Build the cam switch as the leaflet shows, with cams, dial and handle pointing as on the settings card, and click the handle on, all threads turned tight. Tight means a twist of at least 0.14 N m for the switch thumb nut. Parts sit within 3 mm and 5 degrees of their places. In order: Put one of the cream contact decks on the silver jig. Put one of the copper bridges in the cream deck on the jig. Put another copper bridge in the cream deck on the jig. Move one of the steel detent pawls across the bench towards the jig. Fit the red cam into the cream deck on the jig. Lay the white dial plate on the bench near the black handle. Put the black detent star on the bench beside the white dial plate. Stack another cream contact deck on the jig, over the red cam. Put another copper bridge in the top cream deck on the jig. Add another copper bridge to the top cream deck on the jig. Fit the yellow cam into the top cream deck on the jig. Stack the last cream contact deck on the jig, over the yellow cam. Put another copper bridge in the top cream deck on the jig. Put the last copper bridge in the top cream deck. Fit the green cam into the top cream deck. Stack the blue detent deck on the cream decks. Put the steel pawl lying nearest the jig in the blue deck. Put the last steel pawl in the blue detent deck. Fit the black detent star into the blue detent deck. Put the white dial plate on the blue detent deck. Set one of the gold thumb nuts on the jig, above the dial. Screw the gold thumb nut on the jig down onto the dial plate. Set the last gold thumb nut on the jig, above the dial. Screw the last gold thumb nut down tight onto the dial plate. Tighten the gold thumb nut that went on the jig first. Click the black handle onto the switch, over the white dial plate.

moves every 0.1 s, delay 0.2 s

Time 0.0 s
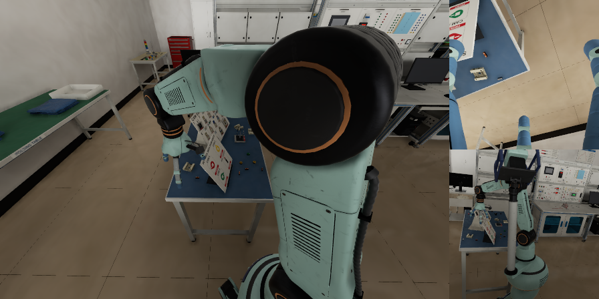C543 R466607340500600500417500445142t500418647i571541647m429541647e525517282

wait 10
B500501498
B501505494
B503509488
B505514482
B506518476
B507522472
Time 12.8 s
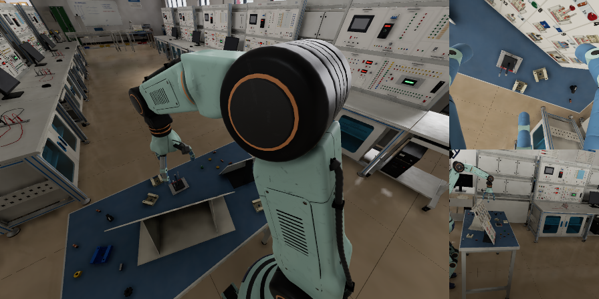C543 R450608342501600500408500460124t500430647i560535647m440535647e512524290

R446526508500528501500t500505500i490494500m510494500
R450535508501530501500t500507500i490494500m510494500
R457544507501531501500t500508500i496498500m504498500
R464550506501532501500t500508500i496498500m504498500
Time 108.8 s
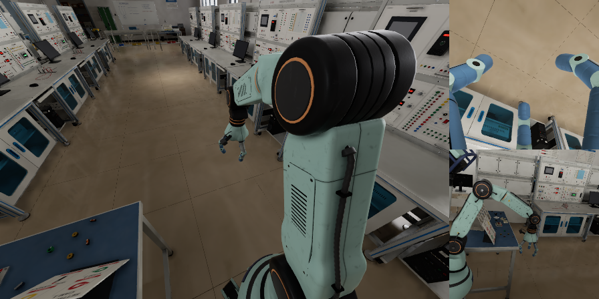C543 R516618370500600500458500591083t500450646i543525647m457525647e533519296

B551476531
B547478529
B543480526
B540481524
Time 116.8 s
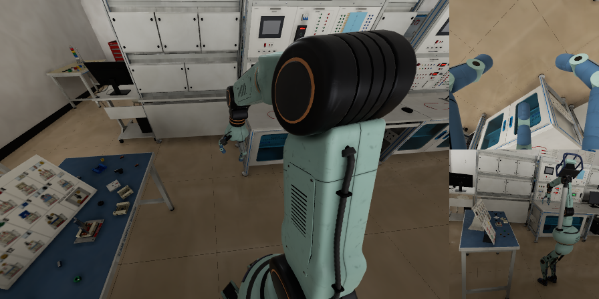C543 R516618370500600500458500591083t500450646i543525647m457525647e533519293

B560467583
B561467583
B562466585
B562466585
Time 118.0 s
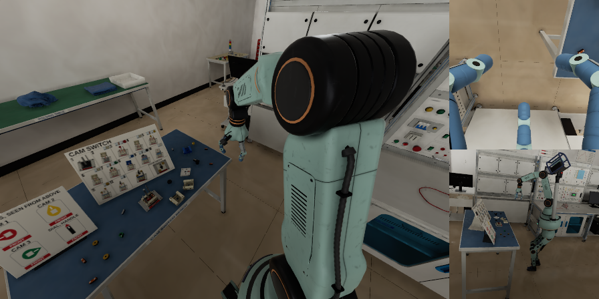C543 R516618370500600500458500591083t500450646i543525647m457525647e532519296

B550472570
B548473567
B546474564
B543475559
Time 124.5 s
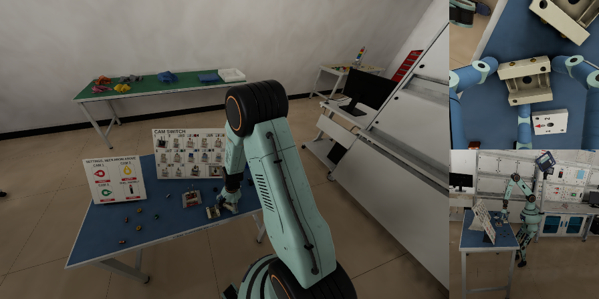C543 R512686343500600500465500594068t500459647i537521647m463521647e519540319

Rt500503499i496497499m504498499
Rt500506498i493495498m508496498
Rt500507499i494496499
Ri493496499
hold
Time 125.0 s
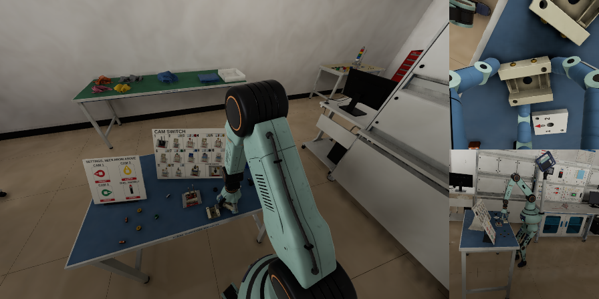C543 R512686343500600500465500594066t500460646i536520646m464521646e519540319

hold
R500487500500499500500m506495499
R499472500500497500500
R496457500500492500500
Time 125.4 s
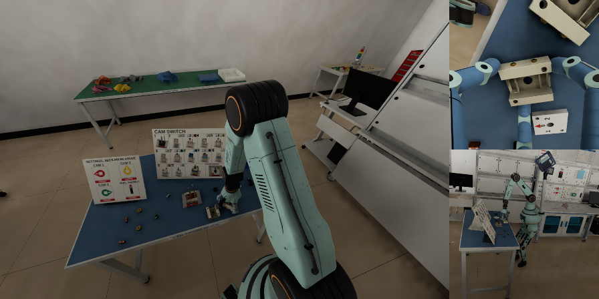C543 R512684343500600500465500594066t500460646i536521647m464521646e520538318

R489449501500487500500
R478450503500483500500
R467457505500480499500
R455468506499478499500
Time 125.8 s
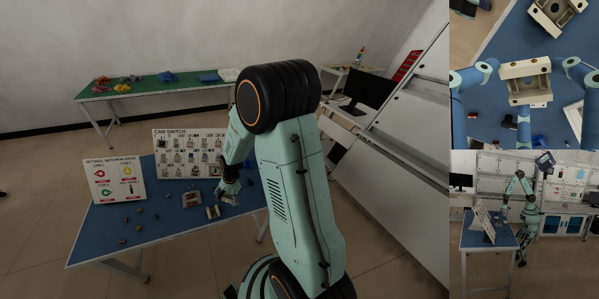C543 R507664344500600501449499586066t500460647i535521647m464520646e524526303

R447481507499479500500
R443491508500479500500
R443497508500479500500
R444501508500481501500
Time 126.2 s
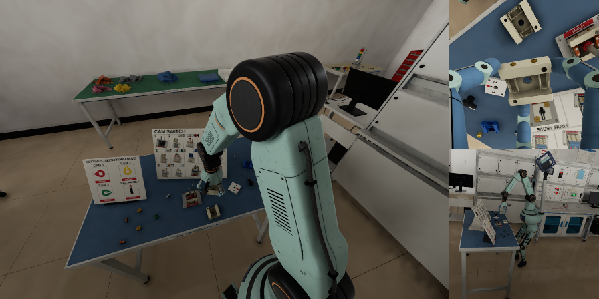C543 R482654347501600501421500562066t500460647i535521647m464520646e518526299

R447504508500484501500
R461508505500489501500
R476511503500493501500
R489508502
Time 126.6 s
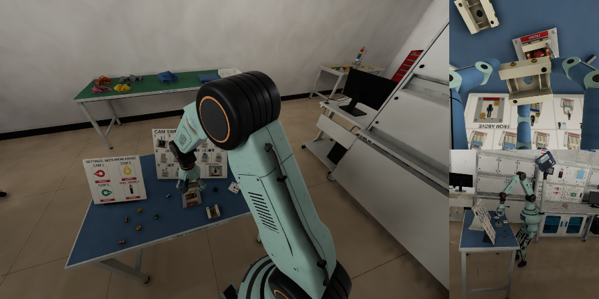C543 R462656350501600500410501544066t500460647i535521647m464520646e507533303

R498503501500499501500i494495498m507497499
hold
hold
hold
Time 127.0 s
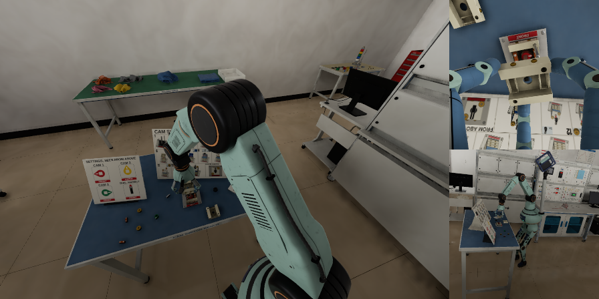C543 R461658350500600500409500542066t500460647i536520646m464521646e504535304

R500501502
R501502504500499500500
R501503503
R500504501
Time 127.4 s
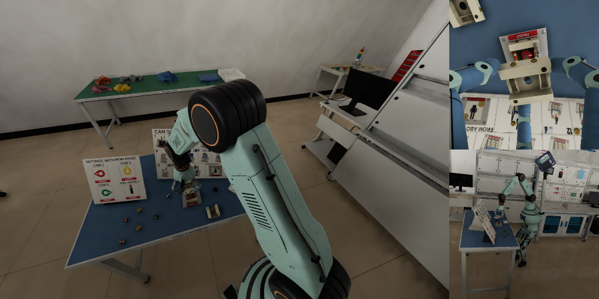C543 R461658351500600500409500542066t500460647i536520646m465521646e505535305

R500505500
R500505500
R500505500
R500505500
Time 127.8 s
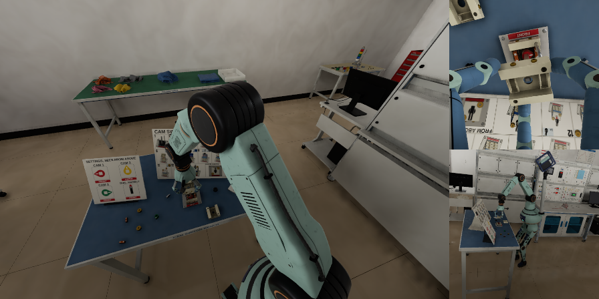C543 R461660351500600500409500541066t500460647i536520646m465521646e504536306

R500505500m506495499
R500505500
hold
hold
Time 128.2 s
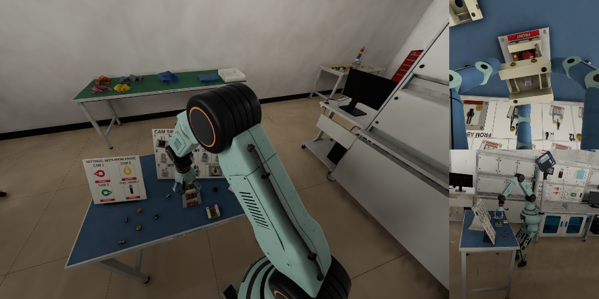C543 R461662351500600500409500541066t500460647i536520646m464520646e503537307

hold
R500509499
R500518499
R500524500
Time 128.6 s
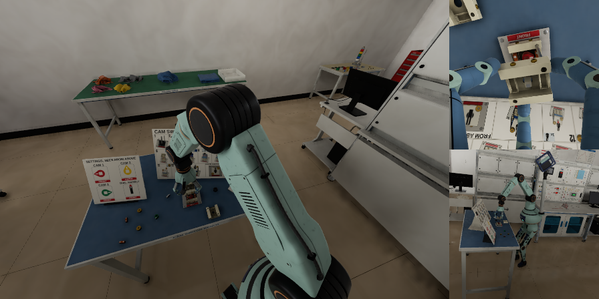C543 R461664351500600500409500541066t500460647i536520646m464520646e502538307

R500526500
R500525500
R500521500
R500513500
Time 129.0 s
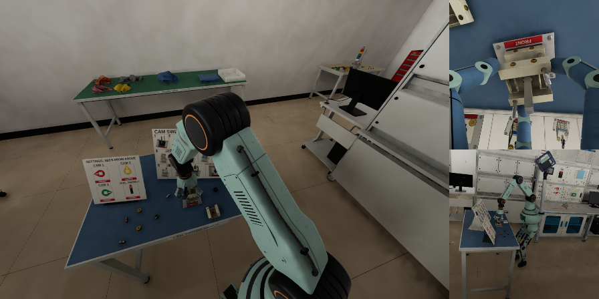C543 R461675351500600500409500541066t500460647i536520646m464520646e499544311

R500506500t500505499i496496499m505497499
Rt500502500i499499500m502499500
Rt500499500i501501500m499501500
Rt500497500i503502500m497501500
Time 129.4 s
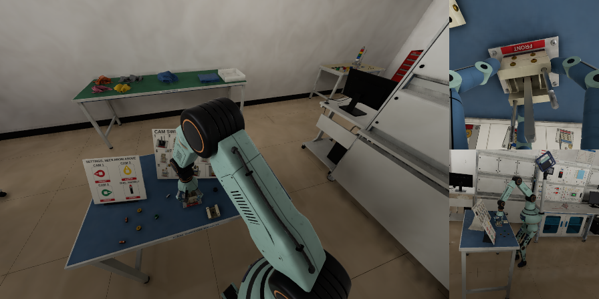C543 R461679351500600500409500541066t500460647i536520646m464521646e497546313

Rt500495500i504502500m495502500
Rt500492500i506503500m494503500
Rt500494500i504502500m496503500
Rt500497500
hold
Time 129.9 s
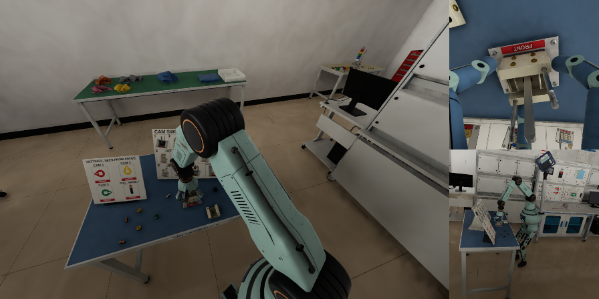C543 R461679351500600500409500541080t500452647i541524646m458523646e497546313

hold
R500487500
R500473500
R500463499
R500458499
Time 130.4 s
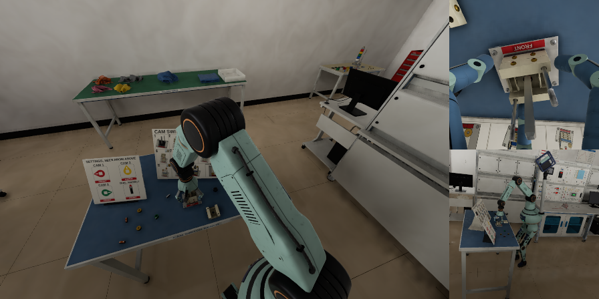C543 R461673351500600500409500541081t500451647i542524646m458524646e499543310

R499456500
R495460499500498500500t500506500i495497500m505497500
R476471491500494499500t500512500i489494500m510494500
R456484483499490499500t500512500m510494500
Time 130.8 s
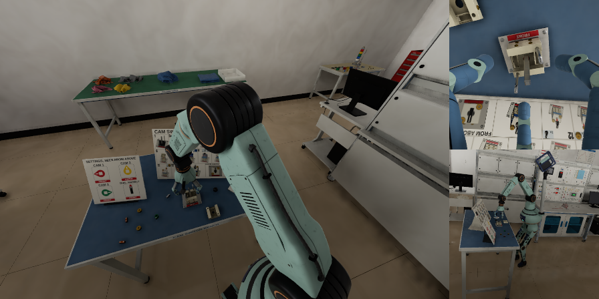C543 R460654351499600501408499540080t500452647i541524646m458524646e505534303

R445494480499487500500t500512500i490494500m510494500
R444499480500485500500t500512500i490494500m510494500
R445500479500484500500t500513500i490494500m510494500
R444500479500483501500t500511500i490494500m510494500
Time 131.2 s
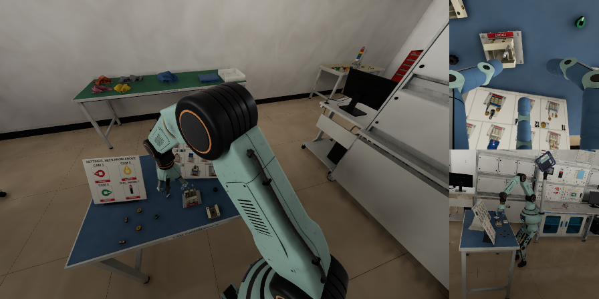C543 R438650343501600500403501522051t500468647i529517646m470517647e496538300

R442501479500481501500t500506500i496498500m504498500
R443503479500481501500t500503500i496498500m504498500
R445507479500482501500t500502499i498499499m502499499
R447513480500483500500t500504498i495498498m505497498
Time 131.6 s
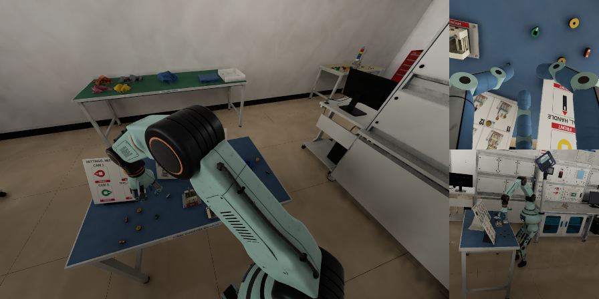C543 R416650335501600500400501498032t500478647i521512646m478512647e482549297

R450523481500483500500t500502499i499499499m501499499
R454534483500483501500t500503499i497498499m503498499
R466544488500485501500i498499500
R478549493500488501500
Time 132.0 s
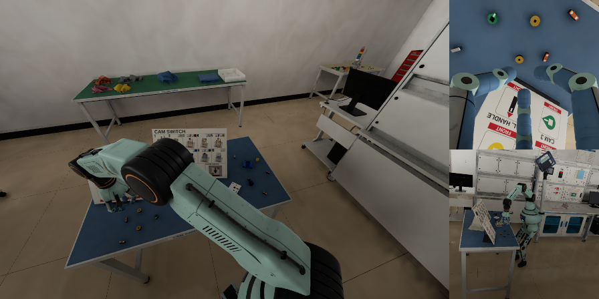C543 R394658326501600500404501472025t500481645i518511645m481511645e467569294

R489542497500492502500
R496532499500496501500t500498501i501501501m499501501
R500516501500498501500t500497502m499501502
Rt500497501
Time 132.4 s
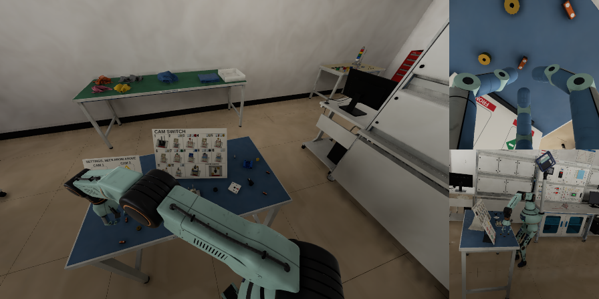C543 R385677323501600500410501457022t500482645i517510645m483510645e462585294

hold
Rt500499500i501500501
R500501500
R498506502500501500500
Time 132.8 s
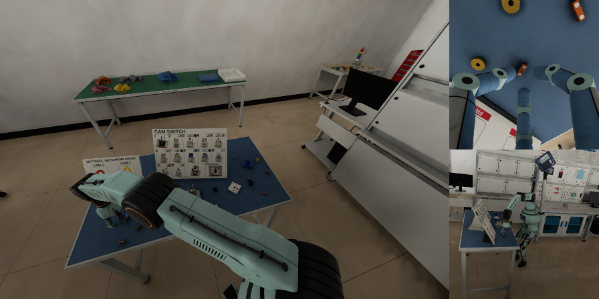C543 R386679323500600500410500456026t500479646i518510646m482511647e461585294

R497512503500502500500
R498515502
R500515501
R500511500
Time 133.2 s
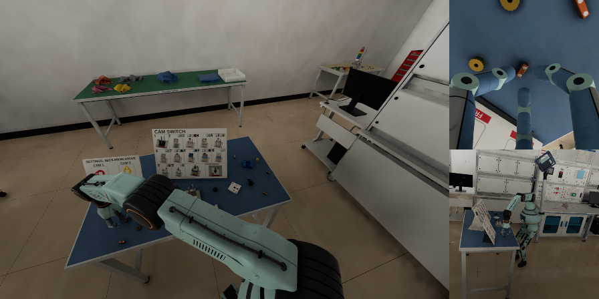C543 R385683324500600500409500458027t500479647i518511647m482511647e461590294

R500507500
hold
hold
hold
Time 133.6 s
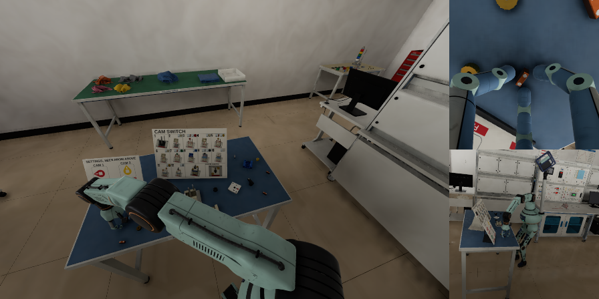C543 R385687324500600500409500458026t500479647i518510647m482511647e460592294

Rt500505500i495497500m505497500
hold
Rt500505500i495497500m505497500
Rt500505500i495497500m505497500
Rt500505500i495497500m505497500
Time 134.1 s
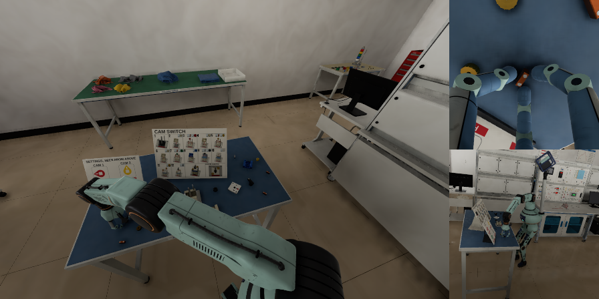C543 R385687324500600500409500458018t500483647i515508647m485509647e460592294

Rt500505500i495497500m505497500
Rt500501499i498499499m502499499
Rt500504498i495497497m505497497
Ri496497497
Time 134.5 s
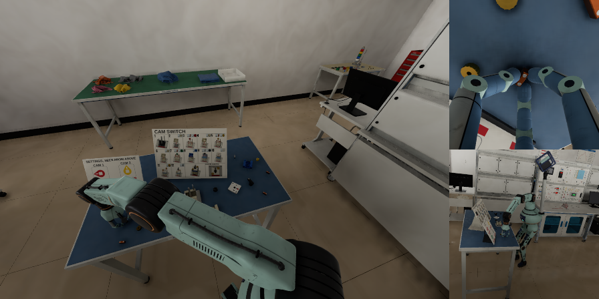C543 R385686324500600500409500458010t500486647i511506648m489507648e460592294

Rt500505498m505496497
Ri498497499m502496499
hold
hold
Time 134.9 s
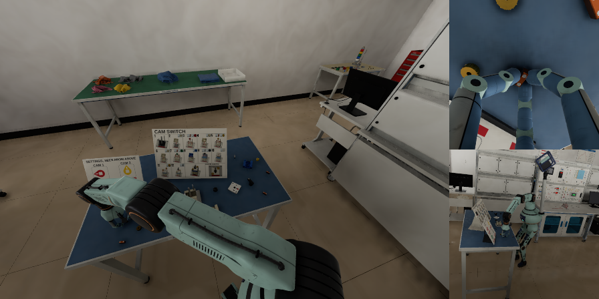C543 R385687324500600500409500458007t500487647i509506646m492506646e460592294

R500486500
R501470500
R507455502500501500500i497497498m503497498
R515448505500502500500
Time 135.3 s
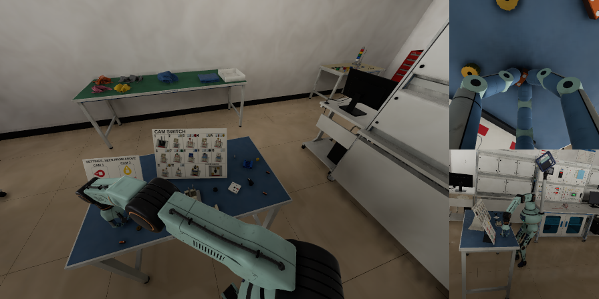C543 R385682324500600500409500458007t500486647i509506646m491506647e461587294

R527450510500503500500
R539459515500503499500
R548471519500503499500
R553481521500503499500
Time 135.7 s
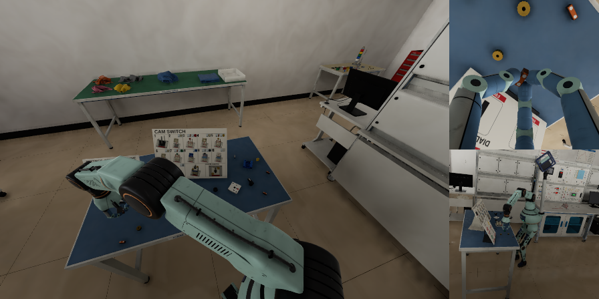C543 R394662327499600500408499461007t500486647i508506646m492506646e470564296

R556490521500503499500
R557496521500504499500
R558498522500504499500
R557499522499503499500
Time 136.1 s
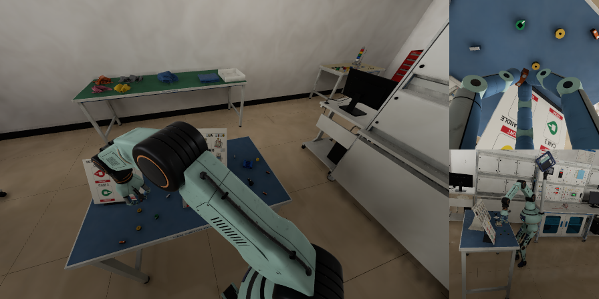C543 R417654336499600501406500465007t500486647i508506646m492506646e485547299

R558500522499503499500
R558501522500503499500
R556501522501503499500
R551502520500503499500
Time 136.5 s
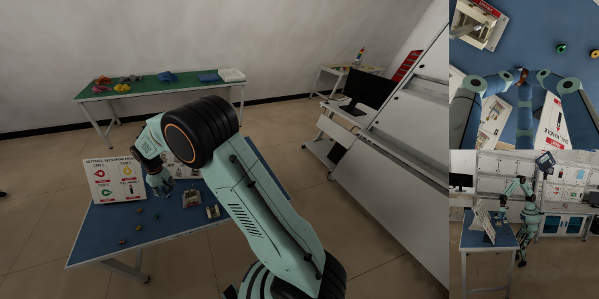C543 R442654345499600500405499470007t500486647i508506646m492506646e499537302

R539507515
R524512509
R511509505
hold
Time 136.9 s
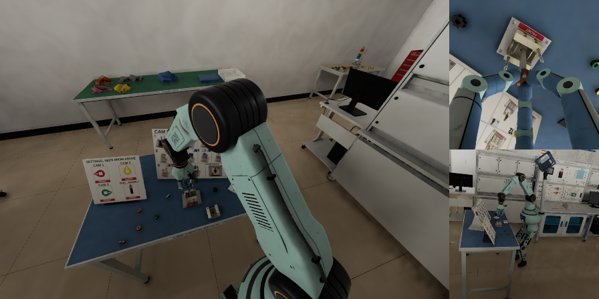C543 R462656353500600500404500473007t500486647i508506646m492506646e505535305

hold
hold
R499502499
R499505499
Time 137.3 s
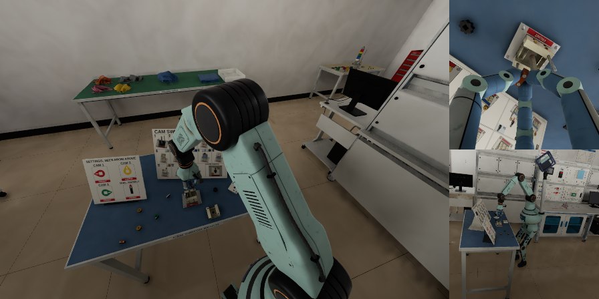C543 R464658354500600500404500473007t500486647i508506646m492506646e506535306

R499511499
R499518500
R500524500
R500527500
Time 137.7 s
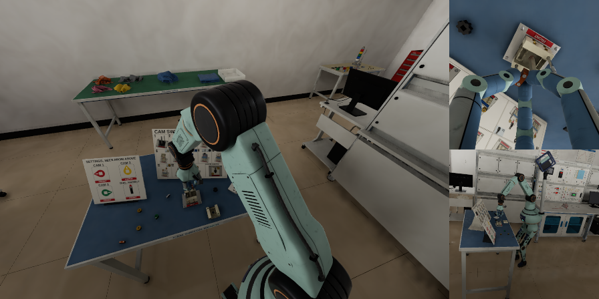C543 R463661353500600500404500473007t500486647i508506646m492506646e504538308

R500526500
R500521500
R500514500
R500507500t500504499i498498499m502498499
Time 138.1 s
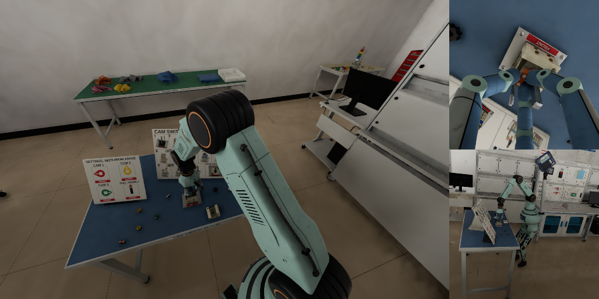C543 R463672353501600500404500473007t500486647i508506646m492506646e500543312

Rt500501500i499499500m501499500
Rt500499500i501501500m499501500
Rt500497500i502501500m498501500
hold
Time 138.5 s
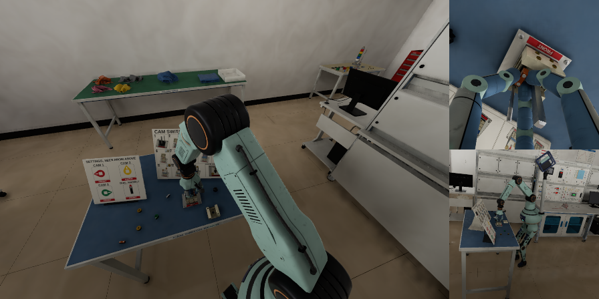C543 R463675353500600500404500473008t500485648i508506646m492506647e500544313

Rt500499499i502501500m498501500
Rt500498499i503502500m497502500
hold
Rt500499500i503502500m496502500
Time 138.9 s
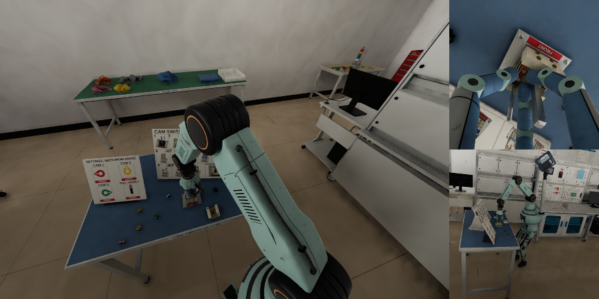C543 R463675353500600500404500473013t500483647i511507646m489507646e500544313

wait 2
R500499500i502501501m497501501
R500497500t500499500i504502501m495502501
R500494500i504501501
R500492500m498501500
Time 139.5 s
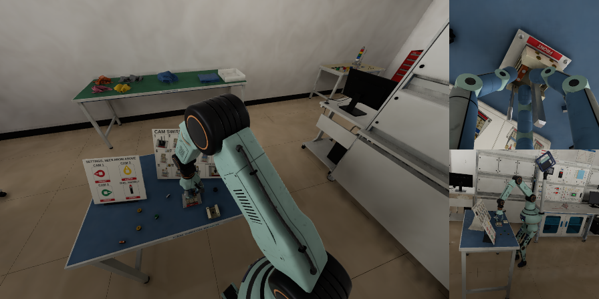C543 R463675353500600500404500473018t500482647i513509646m486509646e500544312

R500494500i501500500
Rm500499500
hold
hold
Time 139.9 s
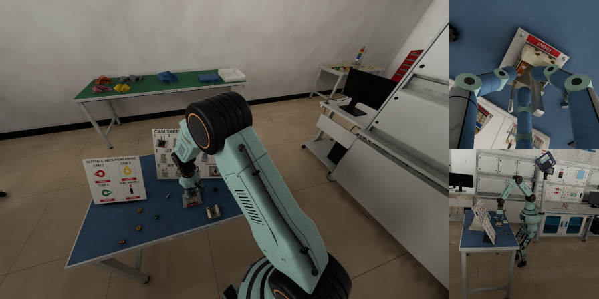C543 R463672353500600500404500473022t500481647i516510647m483510646e501543311

R500486500
R500472500
R500463500
R498462498500501500500t500498500i502501500m499501500
R487465490500507500500
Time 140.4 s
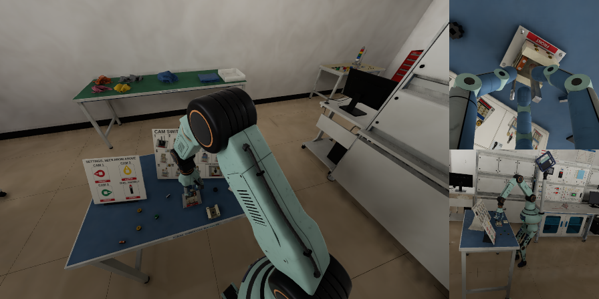C543 R463662353500600500404500473022t500481647i516510647m483509646e504537307

R475472481500513500500
R463484472500519500500
R455495467500525500500
R452500465499529500500
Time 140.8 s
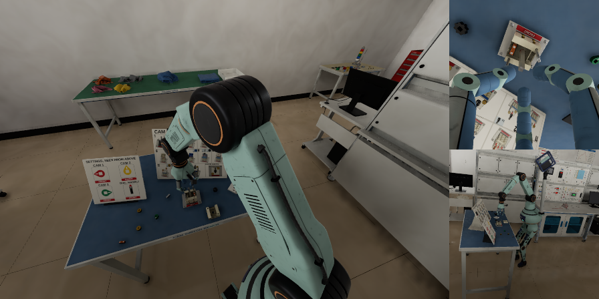C543 R453650346500600501400500491025t500479647i518511647m482510646e504532300

R452500464499531501500
R452501463500533501500
R453501465500534501500
R453501465499535501500
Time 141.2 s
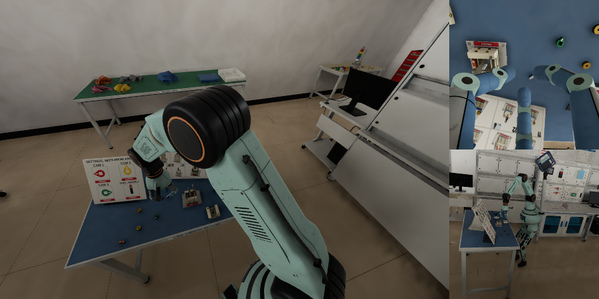C543 R432650330501600501407500537026t500479647i518511647m482510646e493536294

R452502464499535501500
R453507465500534501500
R454514465500534501500
R458524468500532501500
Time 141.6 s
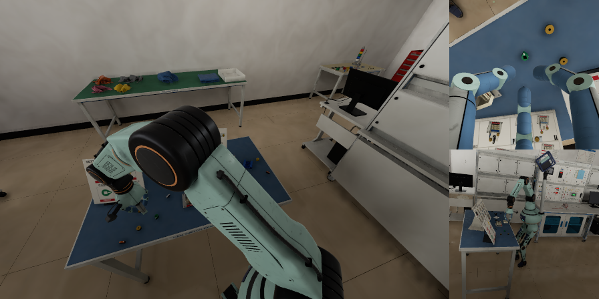C543 R414651316501600500433500574026t500479647i518511647m482510646e481544288

R463533473500530502500
R473543480500527502500
R482549487500523501500
R491542495500515501500
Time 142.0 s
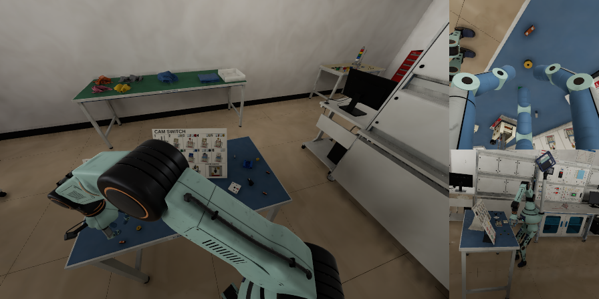C543 R397662303501600501474500597026t500479647i518511647m482510646e469559284

R497531499500509501500
R500516501
R501505500
R500501500
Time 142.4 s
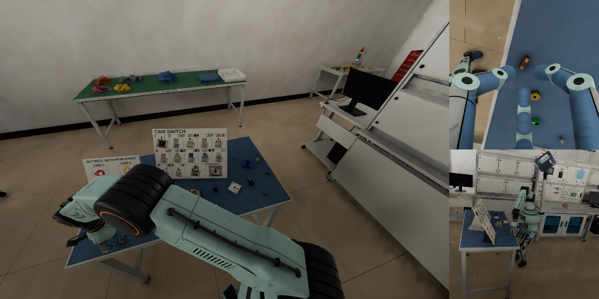C543 R393678301501600501495499600026t500479647i518511647m482510646e464568284

hold
R500501501
R499506502
R497512502500501500500
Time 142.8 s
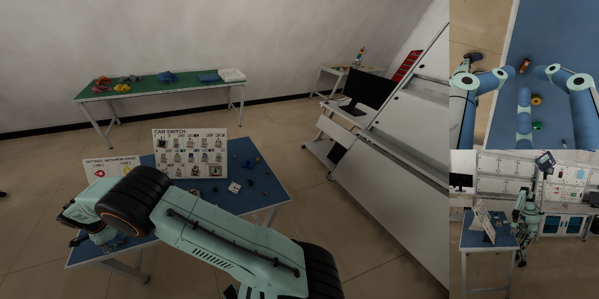C543 R393679301500600501494499600026t500479647i518511647m482510646e464568284

R497516501
R499515500
R500511500
R500506500
